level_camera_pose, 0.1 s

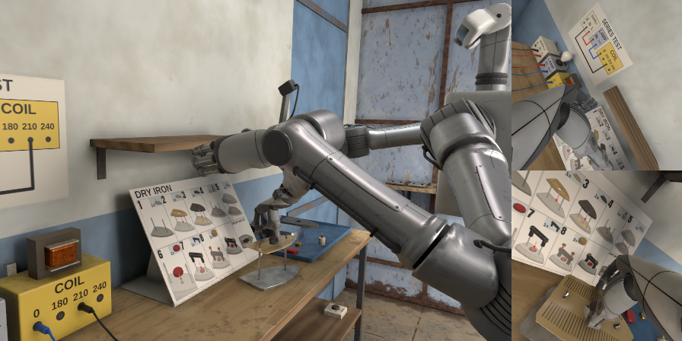R 40 342 1063, -1 100 2, -66 -2 75, 13, tips 16 30 122, 18 71 124, 7 49 67, -11 47 60. L -57 57 774, -22 8 97, 92 -31 23, 104, tips 9 10 133, 25 -112 135, 6 -113 135, -11 -113 131. Base. Camera 448, 0 13 99, 100 -3 0
R510586516499600502434498575013t500500500i500500500m500500500r500500500 L486514443478508597592469523104t500500500i500500500m500500500r500500500 B500500500

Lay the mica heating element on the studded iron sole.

R510592516499600502434498575000t501513495i502487494r500499500 L486514443478507597592469523104
